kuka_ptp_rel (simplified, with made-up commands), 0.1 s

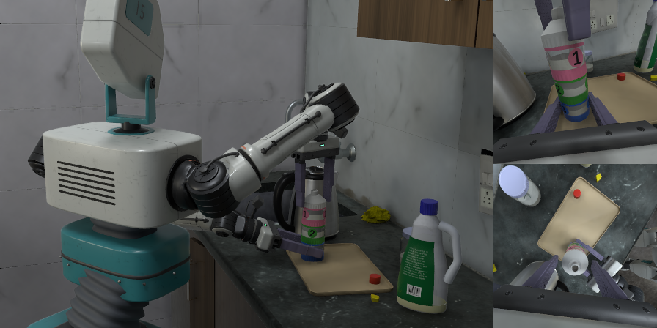R joints 125 30 -126 80 122 -82 149, 528 -215 168, 0 -1 -100, -93 36 0, 83. L joints 49 6 -79 87 -1 -33 -126, 531 -222 31, 61 -73 -30, -77 -64 1, 62. Torso joints 346. Base. Camera -936 -980 657, 81 54 -23, 56 -83 1

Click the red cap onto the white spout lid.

L: PTP_REL {A1 0.35, A2 0.20, A3 -0.23, A4 -0.05, A5 0.52, A6 0.43, A7 -0.20}
L: GRIP(53.6)
